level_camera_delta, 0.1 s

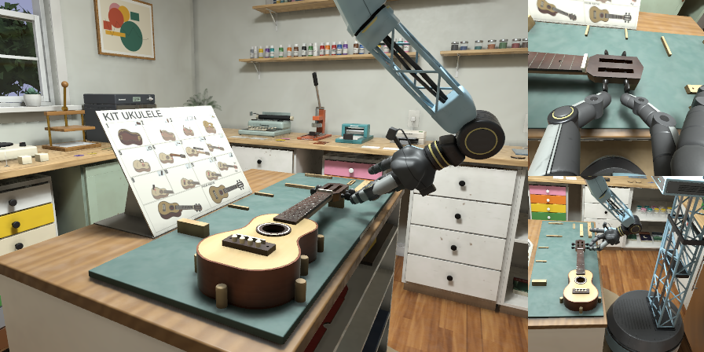R 237 238 860, -69 58 43, 50 -4 86, 14, tips 0 -20 176, 30 124 157, 0 17 178, -30 125 157. Base. Camera 307, 0 22 98, 100 -1 0

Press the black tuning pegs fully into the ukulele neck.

R501499499500500500501t500500500i500500500m500500500r500500501 B500500500
